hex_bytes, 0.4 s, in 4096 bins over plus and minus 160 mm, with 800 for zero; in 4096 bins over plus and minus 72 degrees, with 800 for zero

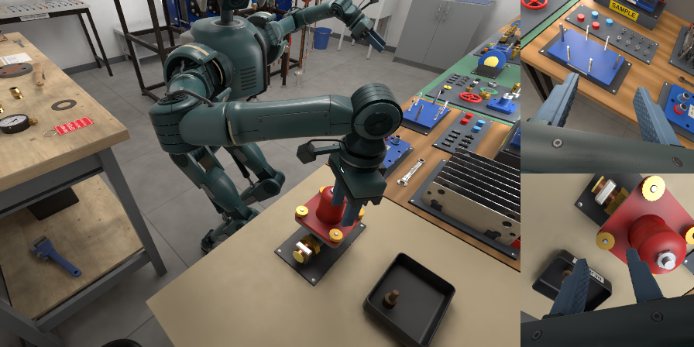R 160 388 328, 1 100 0, -15 0 99, 40. L 458 308 1065, 76 55 -35, -42 1 -91, 60. Base. Camera 1354, 1 67 74, 100 -1 0

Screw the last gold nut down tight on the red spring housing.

951A305757FF80861525C80080080080080080073C800800800
